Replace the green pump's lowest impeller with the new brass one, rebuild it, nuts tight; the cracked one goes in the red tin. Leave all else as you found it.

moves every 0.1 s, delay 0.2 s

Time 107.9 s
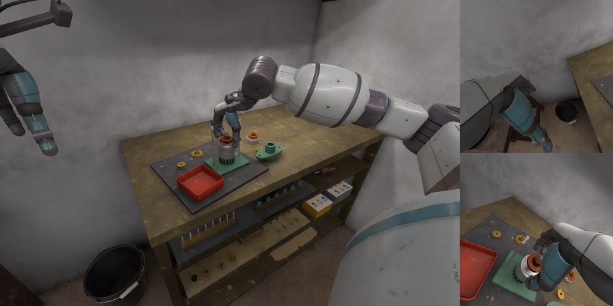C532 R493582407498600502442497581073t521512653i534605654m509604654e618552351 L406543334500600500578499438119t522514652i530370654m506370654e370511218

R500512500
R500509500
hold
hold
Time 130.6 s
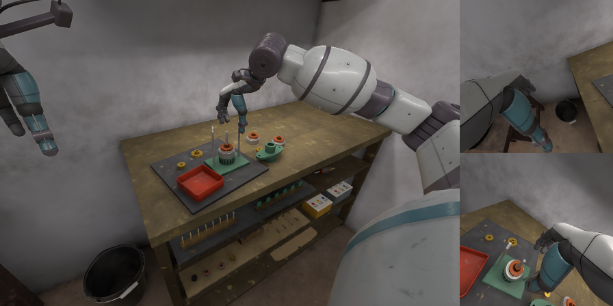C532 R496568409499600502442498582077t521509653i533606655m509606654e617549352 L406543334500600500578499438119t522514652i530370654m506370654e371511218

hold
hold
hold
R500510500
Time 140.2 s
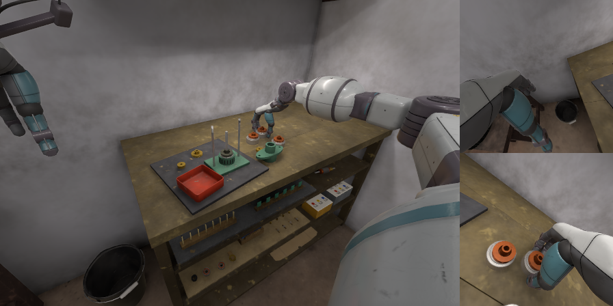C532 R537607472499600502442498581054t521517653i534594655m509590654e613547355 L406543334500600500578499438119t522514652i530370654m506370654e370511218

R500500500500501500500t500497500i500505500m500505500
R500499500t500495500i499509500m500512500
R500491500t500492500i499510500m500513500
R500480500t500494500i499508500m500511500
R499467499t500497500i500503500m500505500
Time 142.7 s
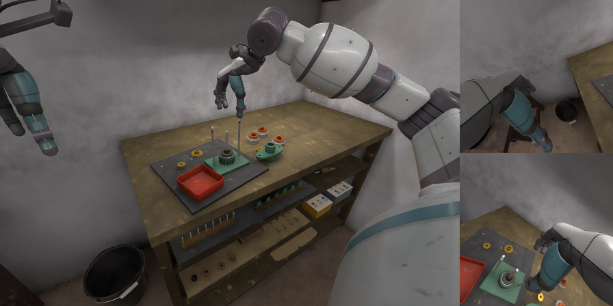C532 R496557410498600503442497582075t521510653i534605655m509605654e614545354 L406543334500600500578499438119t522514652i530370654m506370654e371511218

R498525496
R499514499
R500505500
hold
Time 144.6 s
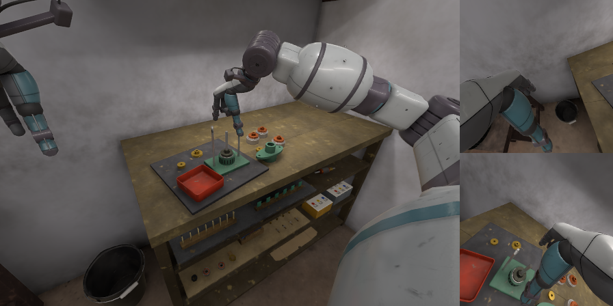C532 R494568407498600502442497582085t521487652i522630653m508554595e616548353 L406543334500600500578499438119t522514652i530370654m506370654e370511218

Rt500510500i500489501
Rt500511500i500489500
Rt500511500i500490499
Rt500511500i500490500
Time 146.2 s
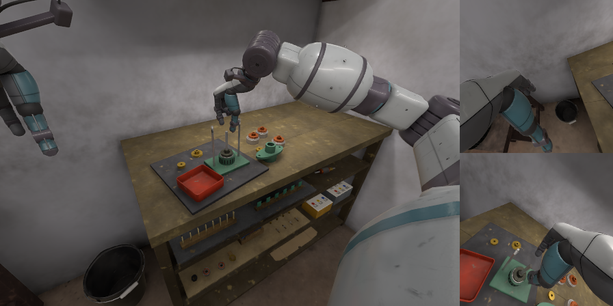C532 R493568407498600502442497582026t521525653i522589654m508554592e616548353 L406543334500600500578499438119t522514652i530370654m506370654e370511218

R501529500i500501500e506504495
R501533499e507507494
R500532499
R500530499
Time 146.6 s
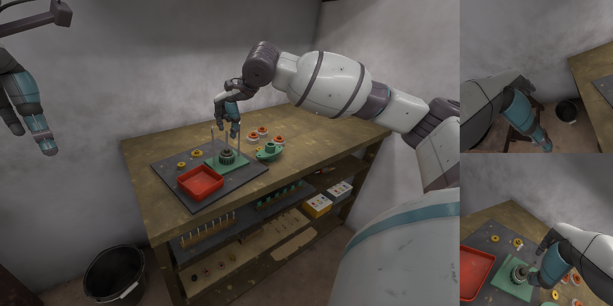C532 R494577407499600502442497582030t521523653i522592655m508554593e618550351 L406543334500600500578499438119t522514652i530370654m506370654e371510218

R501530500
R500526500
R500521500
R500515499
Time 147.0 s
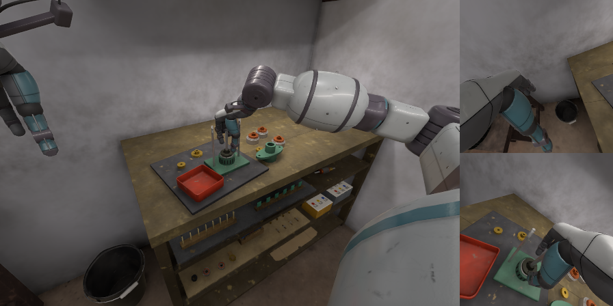C532 R494590407499600502442497582030t521523653i522592655m508554593e619553350 L406543334500600500578499438119t522514652i530370654m506370654e370511218

hold
R500501500
hold
hold
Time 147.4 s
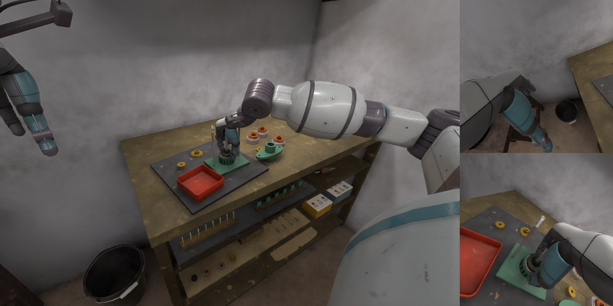C532 R494595407498600503442497582030t521523653i522593655m508554593e620554349 L406543334500600500578499438119t522514652i530370654m506370654e370511218

hold
R500501500i500498500
R500502500i500495500
Ri501492500
Ri500495500
R500502500499500500500i501494500
Rt501507500i501493499
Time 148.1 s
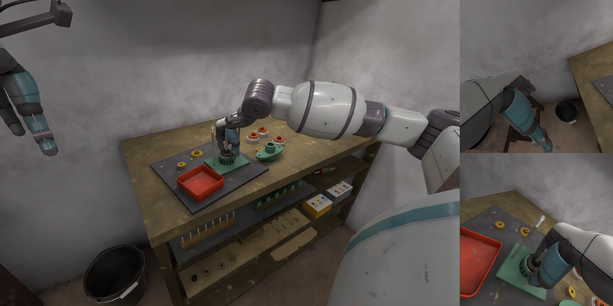C532 R494595407498600503442497582029t521523653i522589655m508554593e620554349 L406543334500600500578499438119t522514652i530370654m506370654e370511218

Rm500500498
Rt501508499i501493498m500500497
Rt500507499i501491499m500500497
Rt500508499i501490499m500500497
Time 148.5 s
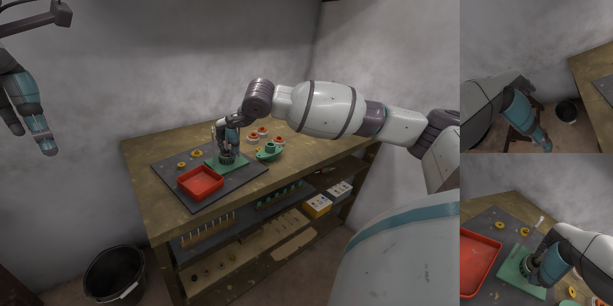C532 R494595407498600502442497582026t521525653i522588655m509554591e620554350 L406543334500600500578499438119t522514652i530370654m506370654e370511218

hold
Rt501510499i502488498m500500498
Rt501511498i502487497m500500498
Rt501512498i502485497
Rt502513498
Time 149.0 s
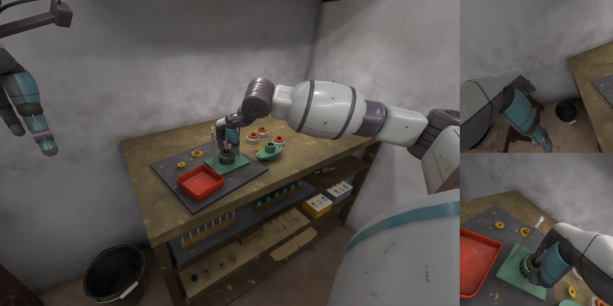C532 R494595407498600502442497582024t521527653i522587655m509554588e620554350 L406543334500600500578499438119t522514652i530370654m506370654e370511218

Rt502514498i502484497m500500499
Rt502515497i503483496
hold
Rt502517497i503481496m500500498
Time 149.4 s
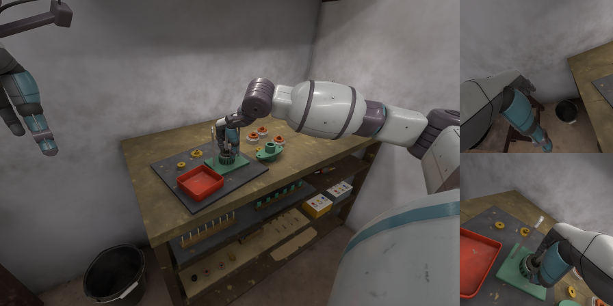C532 R494595407498600502442497582023t521527653i522587655m509554586e620554350 L406543334500600500578499438119t522514652i530370654m506370654e370511218

hold
Rt503518496i503480495
Rt503519496i503479495
Rt503520495i503478494m500501499
Rt503521495i503477494
R500500500t503522495i504476493m500500499
R500497500
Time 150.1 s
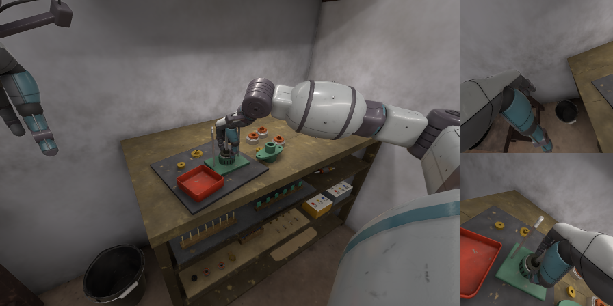C532 R494595407498600502442497582023t521528653i522587655m509555584e620554350 L406543334500600500578499438119t522514652i530370654m506370654e370511218

R500495499t504523495i504474493m500500499
R499494498t504524494m500500498
Rt504524494i504473492
hold
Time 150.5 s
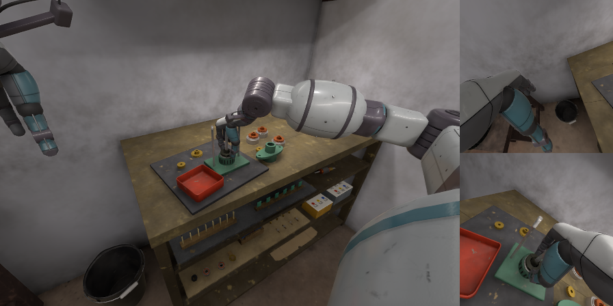C532 R494595407498600501442498582021t520529653i522586655m509555583e620554349 L406543334500600500578499438119t522514652i530370654m506370654e370511218

Rt505525493i505471491
Rt506526493m500501499
hold
R498495498t507526493i505470490m500501498
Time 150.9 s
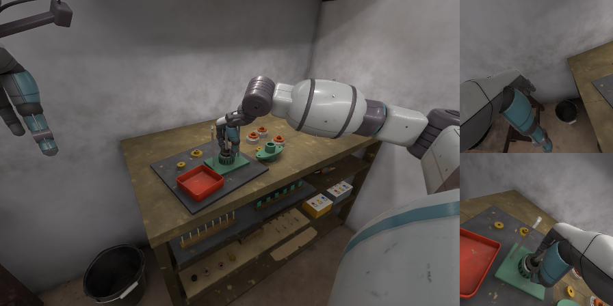C532 R494594407499600502442498582020t519530653i522586655m509555581e620554349 L406543334500600500578499438119t522514652i530370654m506370654e370511218

R498493498t507525493i505472491
R498491498t507524494i504473492
R498489498t507523494i504474492m500500499
R498488498t507522494
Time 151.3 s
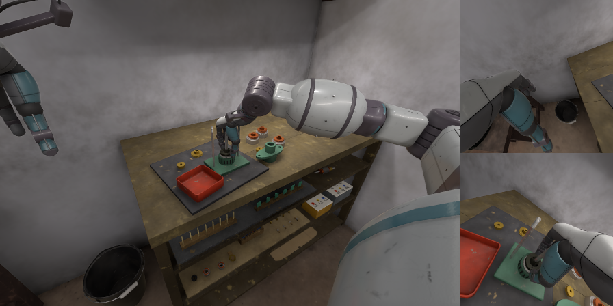C532 R494594407499600502442498582020t519530653i523585655m509556580e619554349 L406543334500600500578499438119t522514652i530370654m506370654e370510218

R498488498i504475493
Rt506522495
R497493497
hold
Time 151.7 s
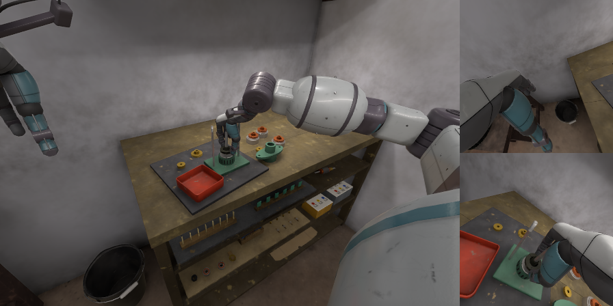C532 R494591407499600502442498582020t520530653i522585655m509556579e619553349 L406543334500600500578499438119t522514652i530370654m506370654e370511218

hold
R498497498t505518496i503479494
R498498498t502508498i501491498
Rt500499500i500501500
hold
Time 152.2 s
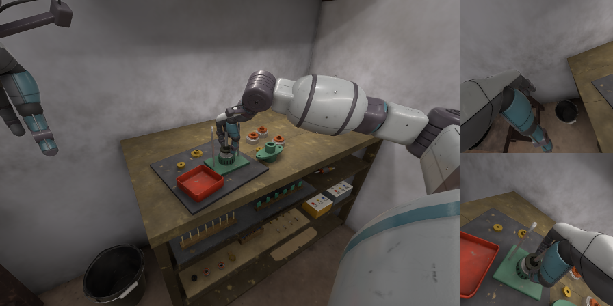C532 R494591407499600502442498582021t520530653i522586655m509556579e619553350 L406543334500600500578499438119t522514652i530370654m506370654e370511218

Rt501499500
R498499499i500499500
R498500499t501498500i500501500
R498502498t501495500i499505499m500499503
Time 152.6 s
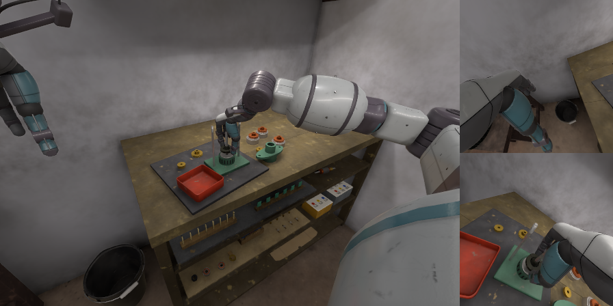C532 R494591407498600502442498582025t520527653i522589655m509556579e619553350 L406543334500600500578499438119t522514652i530370654m506370654e370511218

R498502499t502494500i499506499m500499507
R499502500m500499505
Rt501499500i500501500m500500510
R500501500t500501500m500501508
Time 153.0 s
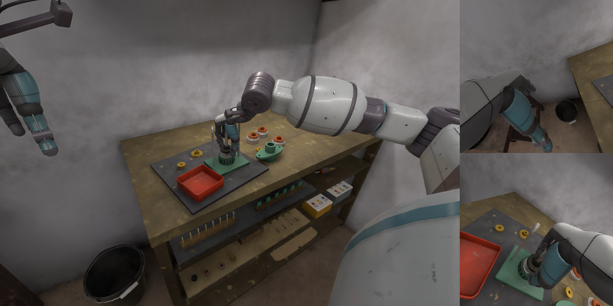C532 R493591407498600502442498582033t521522653i521594654m509555584e619553350 L406543334500600500578499438119t522514652i530370654m506370654e370511218

Rm500502509
Ri500499500m499501508
Rt500501500i500499500m500499504
R500500499t500505500i500495500m500499500
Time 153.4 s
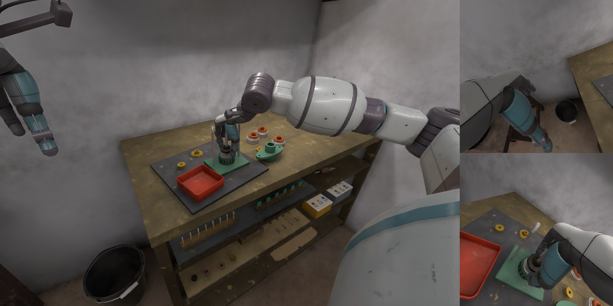C532 R493592407498600502442498582032t521522653i522594654m509556594e619553350 L406543334500600500578499438119t522514652i530370654m506370654e370511218

Rt500508500m500499497
Rt500504500
Rt500499500i500500501
R500500500t500508499i501491499m500500498
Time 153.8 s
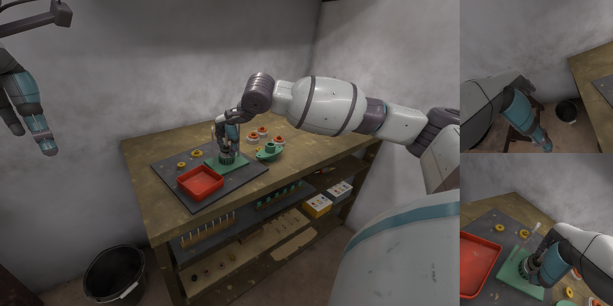C532 R493592406498600502442498582026t521526653i522590655m508555594e619553350 L406543334500600500578499438119t522514652i530370654m506370654e370511218

Rt502518496i503481495m500499496
Rt502526493i504473492
Ri504475493m500500496
Rt504526493i504474493m500500496
Rm500500496
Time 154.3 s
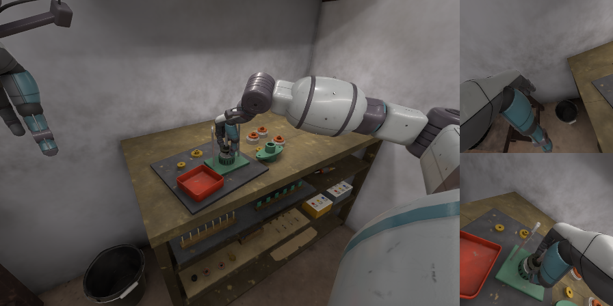C532 R493592406498600502442498582022t520528653i522588654m508554590e619553350 L406543334500600500578499438119t522514652i530370654m506370654e370511218

Rt506524494m500500496
Rm500500496
hold
Rm500500496
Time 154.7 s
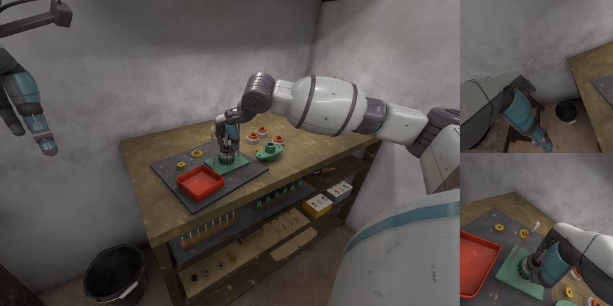C532 R493592406498600502442498582021t519529652i522588654m508554585e619553350 L406543334500600500578499438119t522514652i530370654m506370654e370511218

hold
hold
R499493499t506525494m500501498
R499485499
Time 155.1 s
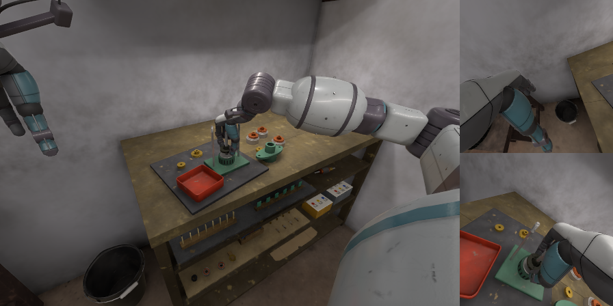C532 R493592407498600502442498581021t519529652i522588654m509554581e619553350 L406543334500600500578499438119t522514652i530370654m506370654e370511218

R499478499
R499475499
R500474500
R500473500
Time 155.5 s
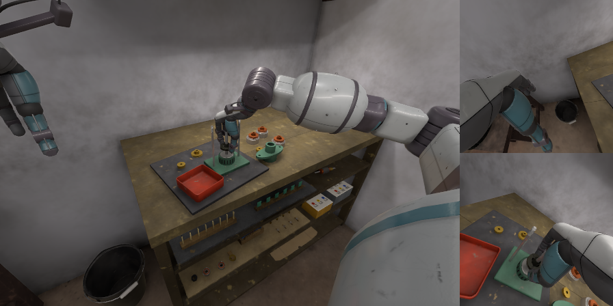C532 R493586406498600502442498582021t523529653i522587654m509555579e618552350 L406543334500600500578499438119t522514652i530370654m506370654e370511218

R500474500
R500478500
R500486500
hold
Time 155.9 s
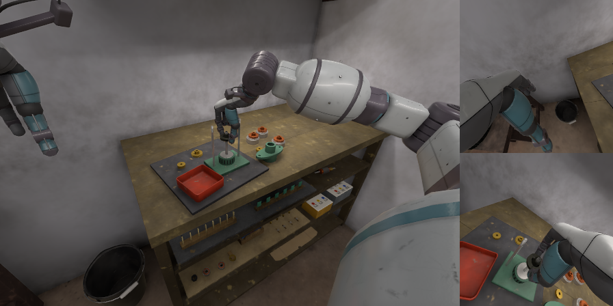C532 R494578406498600502442498582021t523529653i522586654m509555579e618551351 L406543334500600500578499438119t522514652i530370654m506370654e370511218

hold
hold
R500491499
R499482499
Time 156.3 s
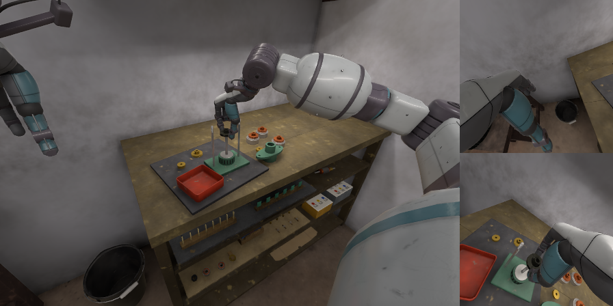C532 R494575407498600502442498582021t524529653i522586654m509555579e617550352 L406543334500600500578499438119t522514652i530370654m506370654e370511218

R498470497
R496464494
R493470488500502500500
R489476485500504499500t501525493m500501499
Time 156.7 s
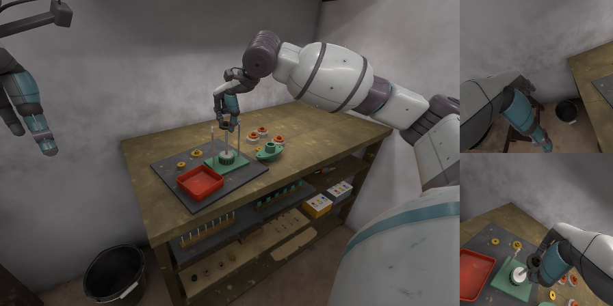C532 R493566406498600502442497582021t524529653i522586654m509555579e616548353 L406543334500600500578499438119t522514652i530370654m506370654e370511218

R488484483500509499500
R488490482500514500500
R486496478500517500500
R482497473500518499500
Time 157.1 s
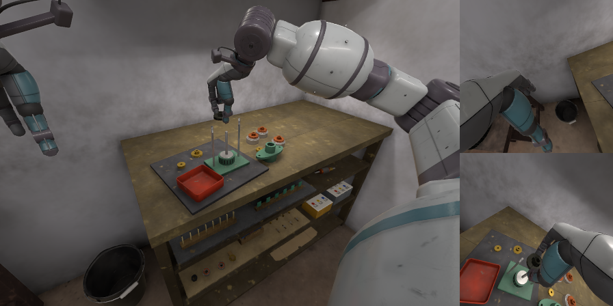C532 R489557399498600502450497587021t523530653i522586654m508556578e612541356 L406543334500600500578499438119t522514652i530370654m506370654e370511218

R480499470500519499500
R480502470500519499500e470467513
R481507472500519500500
R483512475500517500500t500524493
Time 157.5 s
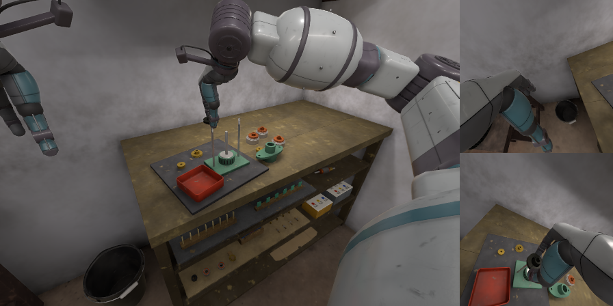C532 R480556387499600503478497598021t523530653i522586654m508556578e601526362 L406543334500600500578499438119t522514652i530370654m506370654e371511218

R486520478499513499500
R488528481499509499500
R491539487
R494547492
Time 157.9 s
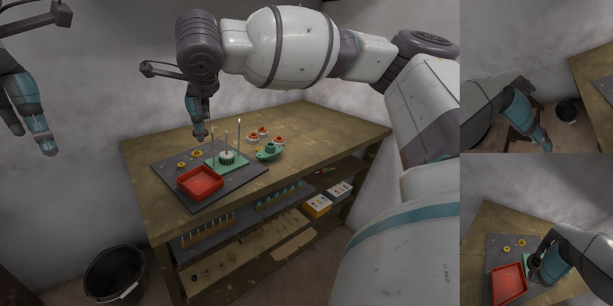C532 R474565377500600503498497600021t522530653i522586654m508556578e589516366 L406543334500600500578499438119t522514652i530370654m506370654e370511218

R498553496e495514505
R500551498e498517505
R501542499e497512503
R500528500e497507502
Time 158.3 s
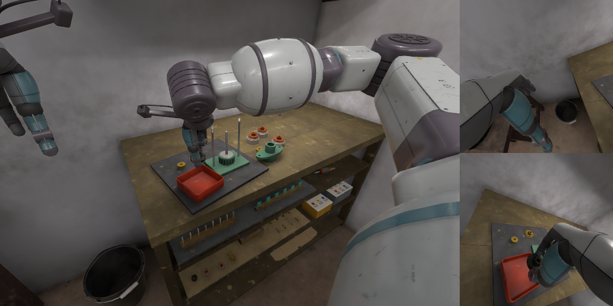C532 R472586375501600502499498600021t522530653i522586654m508556578e585520368 L406543334500600500578499438119t522514652i530370654m506370654e370511218

R500514500e500504501
hold
R501500500t502518496i503482496
Rt501511498i502489498m500500499
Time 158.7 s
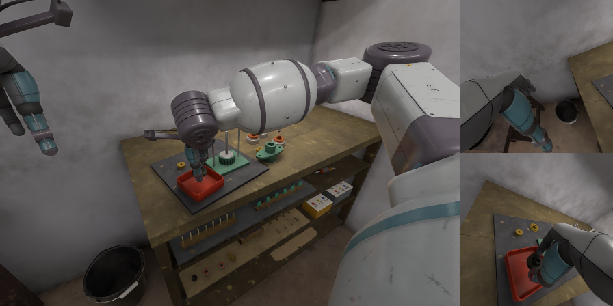C532 R472593375500600502499498600021t522530653i522586654m508556578e585522368 L406543334500600500578499438119t522514652i530370654m506370654e371510218

Rt501509498i501490498
hold
R500503500m500500501
R500508500
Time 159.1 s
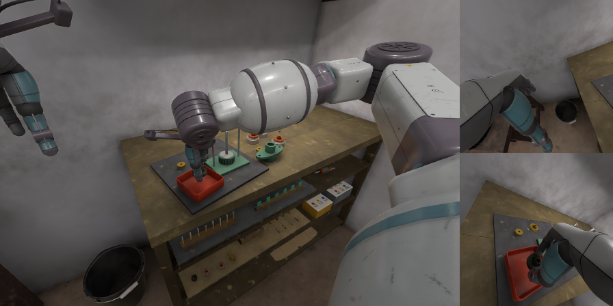C532 R472593375500600502499498600022t522529653i523587654m509556577e585522368 L406543334500600500578499438119t522514652i530370654m506370654e370511218

R500514500
R499518500
R499519500
R500516500
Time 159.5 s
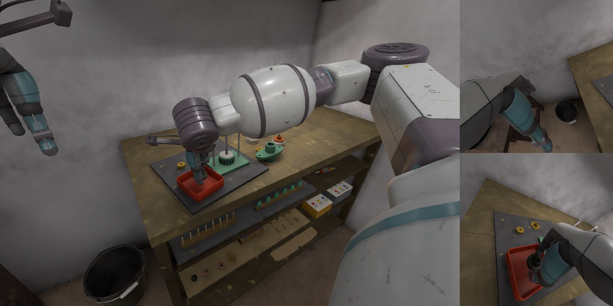C532 R472598375500600502499498600022t522529653i522587654m508556578e584523369 L406543334500600500578499438119t522514652i530370654m506370654e370511218

R501510500
R500505500
R500501500
hold
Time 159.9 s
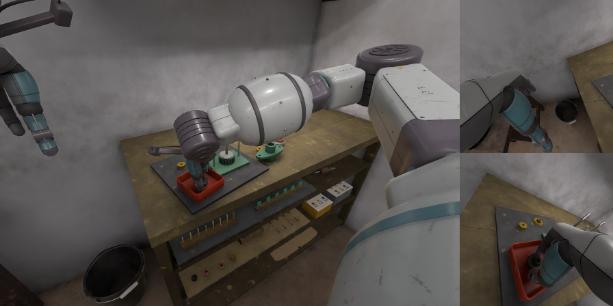C532 R472603375500600502499498600022t522529653i522587654m508556578e583524369 L406543334500600500578499438119t522514652i530370654m506370654e370511218

hold
R500500500500501500500t500505499i500495499
Rt501500500i500499500
Rt500499500i500501500
hold
Rt500499500i500501500
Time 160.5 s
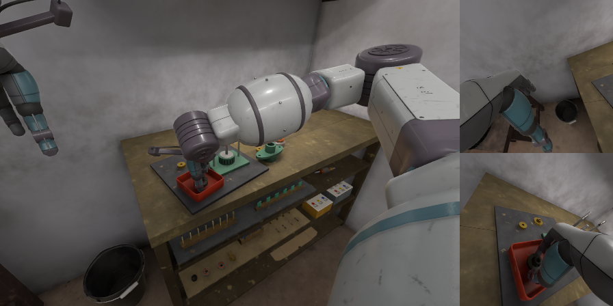C532 R472603375500600502500498600023t522528653i522587654m508556578e583524369 L406543334500600500578499438119t522514652i530370654m506370654e370511218

Rt500499500i500501500
Rt500495500i500504500
R500499500
R500491500t500497500
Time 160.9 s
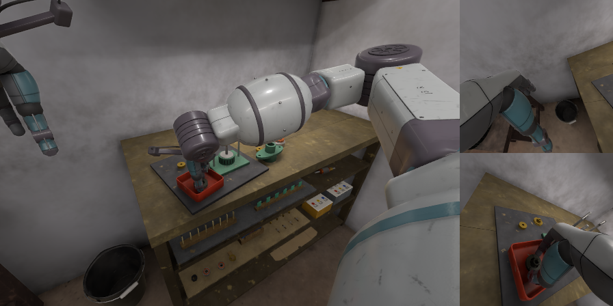C532 R472603375500600502500498600025t522527653i522589655m508556578e583524369 L406543334500600500578499438119t522514652i530370654m506370654e370511218

R500481500t500499500m500499505
R499469501t500499500m500500507
R499461504i499501500m500500507
R498463510m500500507
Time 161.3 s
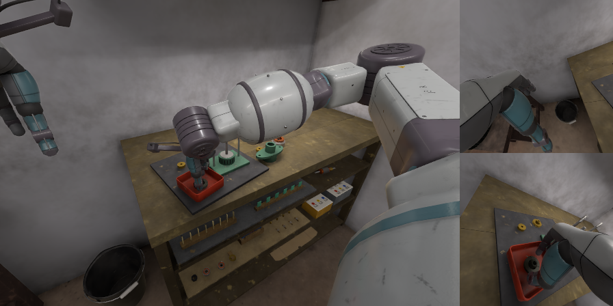C532 R472600375500600502500498600031t522523653i522593655m508556579e583523369 L406543334500600500578499438119t522514652i530370654m506370654e371511218

R497471516m500499506e503497498
R497484518500496500500m500499506
R496493517500491500500
R497499518500487500500
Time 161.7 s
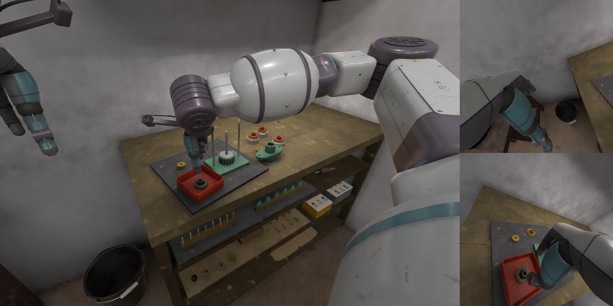C532 R472584380500600502499498600031t522522653i521594655m508555590e586520368 L406543334500600500578499438119t522514652i530370654m506370654e370511218

R496502522500484501500m500500501
R495506529500483501500
R493509535501483501500
R492510538501482501500
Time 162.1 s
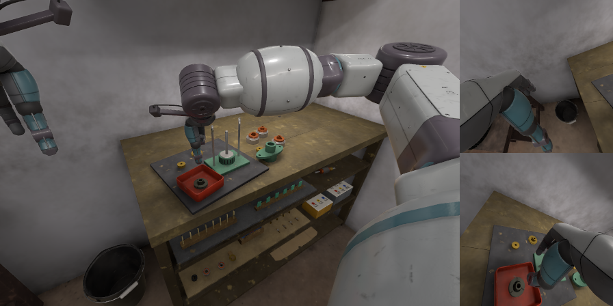C532 R470584388500600502479498598031t522522653i521594655m509554592e592524366 L406543334500600500578499438119t522514652i530370654m506370654e370510218

R493511539500482501500
R493511539500482501500
R493511538500483501500
R493510537501483502500
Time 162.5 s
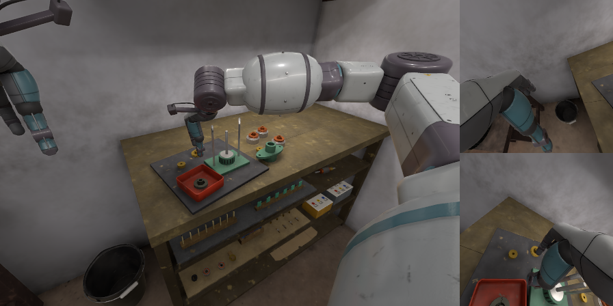C532 R467587402500600502458498591031t522522653i521594655m509554593e594527365 L406543334500600500578499438119t522514652i530370654m506370654e371510218

R493510535501484502500
R495509529500486501500
R496508521500488501500
R497511514
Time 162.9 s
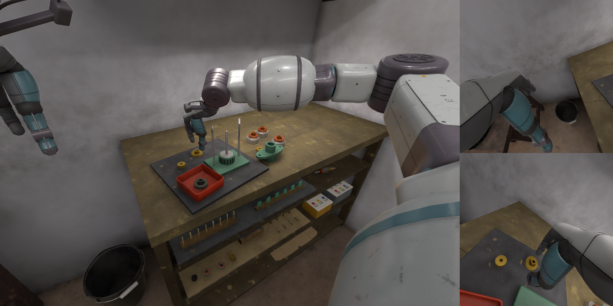C532 R464591417499600502437498578031t522522653i521594655m509554593e593527366 L406543334500600500578499438119t522514652i530370654m506370654e371510218

R498515509501498501500
R499512504
hold
R500500500500500500500
